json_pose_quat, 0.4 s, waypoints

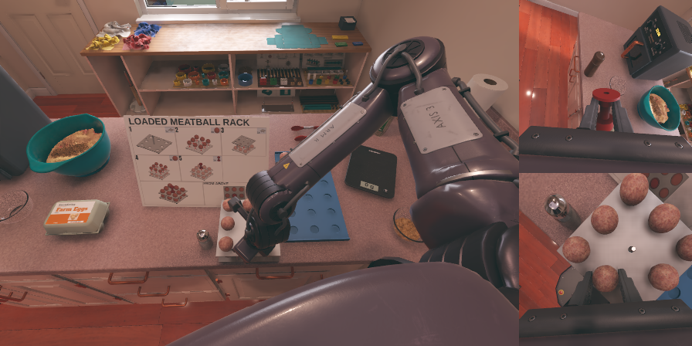R 340 -91 80, 27 13 -96, 44 -90 0, 38. L 481 506 346, 61 42 -67, 77 -51 38, 21. Base. Head -23 53. Camera 124 -28 693, 55 -24 -80, -40 -92 0
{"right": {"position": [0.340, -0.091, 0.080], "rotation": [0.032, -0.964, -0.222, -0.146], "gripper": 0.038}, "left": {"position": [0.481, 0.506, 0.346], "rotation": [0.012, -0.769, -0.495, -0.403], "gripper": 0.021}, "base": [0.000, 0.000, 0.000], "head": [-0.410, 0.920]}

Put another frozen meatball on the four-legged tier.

{"right": {"rotation": [0.033, -0.963, -0.222, -0.148], "gripper": 0.052}, "left": {"position": [0.481, 0.505, 0.346], "gripper": 0.009}, "base": [0.000, 0.000, -0.001]}
